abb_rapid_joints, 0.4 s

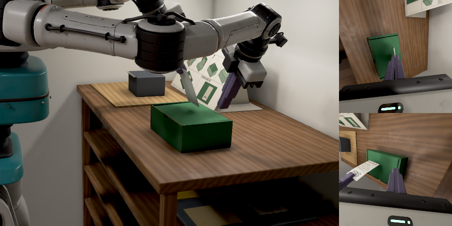R joints 82 42 -76 71 -68 83 -156, 555 -176 131, -3 54 -84, 6 -84 -54, 0. L joints 94 7 -81 98 -113 101 -1, 493 -27 194, 47 4 -88, 88 4 47, 0. Torso joints 381. Base. Camera 21 -1213 430, 34 90 -27, 94 -34 3
T_ROB_R: MoveAbsJ [82.2,42.5,-76.1,71.2,-68.3,82.7,-156.5], vmax, fine, tool0;
T_ROB_R: g_MoveTo 0.0;
T_ROB_L: MoveAbsJ [94.4,6.8,-80.8,97.7,-113.1,101.2,-0.9], vmax, fine, tool0;
T_ROB_L: g_MoveTo 0.3;
Set_torso [381.3];
Set_base [0.0,0.0,0.0];

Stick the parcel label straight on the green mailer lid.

T_ROB_R: MoveAbsJ [82.1,36.7,-76.4,65.8,-68.5,84.3,-160.8], vmax, fine, tool0;
T_ROB_L: MoveAbsJ [94.9,-1.0,-81.2,89.5,-113.1,100.5,-0.6], vmax, fine, tool0;
T_ROB_L: g_MoveTo 0.0;
